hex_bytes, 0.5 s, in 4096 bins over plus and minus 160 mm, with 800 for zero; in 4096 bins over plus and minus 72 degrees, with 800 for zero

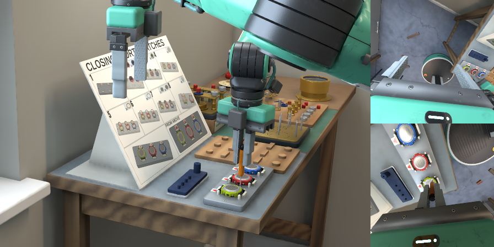R 138 453 1202, 0 100 0, 82 0 -57, 11. L -77 236 956, 0 100 0, 19 0 98, 110. Base. Camera 545, 1 30 95, 100 -4 0

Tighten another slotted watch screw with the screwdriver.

8017FF7BE8017F77D7FFF800800800800800800000800800800
